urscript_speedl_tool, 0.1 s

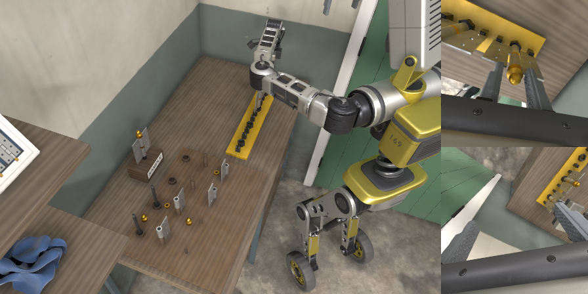R 420 605 1159, 0 100 0, -92 0 -40, 110. L 209 935 1236, 0 100 0, 19 0 98, 31. Base. Camera 1082, 0 76 65, 100 0 0

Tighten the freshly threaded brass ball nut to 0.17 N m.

speedl(in_tool([0.000, 0.000, 0.000, 0.00, 0.00, 0.00]), a=5) # right
rq_move(0) # right
speedl(in_tool([-0.005, 0.001, 0.000, 0.00, 0.00, -0.04]), a=5) # left
rq_move(254) # left
set_base([0.000, 0.000, 0.00])
